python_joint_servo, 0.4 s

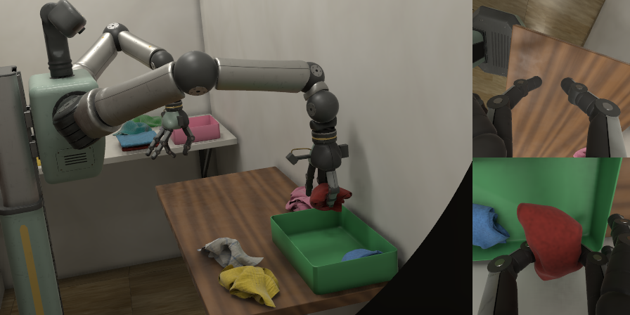R joints 119 40 -140 62 -73 33 21, 620 -475 128, 0 1 -100, 7 100 1, 6, tips 0 -14 144, 23 78 145, 0 10 145, -23 78 145. L joints 129 50 -124 133 -71 16 -2, 401 237 117, -1 0 -100, 99 17 -1, 25, tips 0 22 145, 23 -102 129, 0 -20 146, -23 -100 131. Torso joints 648. Base. Camera -3 -1859 686, 27 92 -27, 95 -30 -9
right.servo_j([2.078, 0.704, -2.441, 1.077, -1.279, 0.581, 0.364])
right.gripper.move(0.006)
right.move_thumb(0.000, -0.014, 0.144)
right.move_index(0.023, 0.078, 0.145)
right.move_middle(0.000, 0.010, 0.145)
right.move_ring(-0.023, 0.078, 0.145)
left.servo_j([2.253, 0.867, -2.167, 2.320, -1.245, 0.279, -0.031])
left.gripper.move(0.025)
left.move_thumb(0.000, 0.022, 0.145)
left.move_index(0.023, -0.102, 0.129)
left.move_middle(0.000, -0.020, 0.146)
left.move_ring(-0.023, -0.100, 0.131)
torso.move(0.648)
base.move(0.000, 0.000, 0.000)

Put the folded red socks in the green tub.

right.servo_j([1.963, 0.713, -2.435, 0.918, -1.244, 0.587, 0.253])
right.gripper.move(0.000)
right.move_thumb(0.000, -0.005, 0.140)
right.move_index(0.023, 0.077, 0.145)
right.move_middle(0.000, -0.006, 0.138)
left.gripper.move(0.024)
left.move_middle(0.000, -0.021, 0.146)
left.move_ring(-0.023, -0.104, 0.128)
